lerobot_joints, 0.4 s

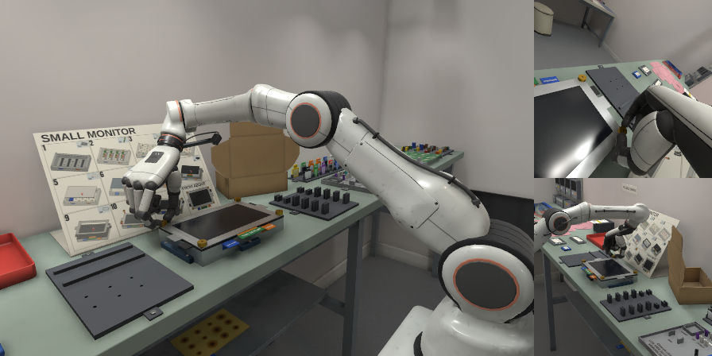R joints -5 48 48 -2 118 -147, 685 190 41, -2 4 -100, -38 92 5, 5, tips 25 47 154, 25 84 156, 9 62 102, -14 57 91, -30 56 82. Torso joints 355. Base. Camera 11 531 339, 66 -71 -25, -73 -68 -2
{"j1.pos": -5.1, "j2.pos": 48.0, "j3.pos": 48.3, "j4.pos": -2.1, "j5.pos": 118.4, "j6.pos": -147.4, "grip.pos": 4, "thumb_x.pos": 24.5, "thumb_y.pos": 47.0, "thumb_z.pos": 153.8, "index_x.pos": 25.4, "index_y.pos": 84.3, "index_z.pos": 155.9, "middle_x.pos": 8.8, "middle_y.pos": 62.0, "middle_z.pos": 101.8, "ring_x.pos": -13.9, "ring_y.pos": 57.3, "ring_z.pos": 90.6, "little_x.pos": -30.2, "little_y.pos": 55.6, "little_z.pos": 82.2, "t1.pos": 354.8, "forward.pos": 0.0, "left.pos": 0.0, "turn_left.pos": 0.0}

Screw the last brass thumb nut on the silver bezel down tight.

{"j1.pos": -3.5, "j2.pos": 32.1, "j3.pos": 74.2, "j4.pos": 17.7, "j5.pos": 83.6, "j6.pos": -116.5, "grip.pos": 0, "thumb_x.pos": 25.2, "thumb_y.pos": 50.9, "thumb_z.pos": 153.6, "index_x.pos": 26.4, "index_y.pos": 81.3, "index_z.pos": 154.9, "middle_x.pos": 8.9, "middle_y.pos": 62.1, "middle_z.pos": 95.2, "ring_x.pos": -13.8, "ring_y.pos": 58.2, "ring_z.pos": 84.5, "little_x.pos": -29.8, "little_y.pos": 57.4, "little_z.pos": 77.0, "t1.pos": 354.8, "forward.pos": 0.0, "left.pos": -0.1, "turn_left.pos": 0.0}
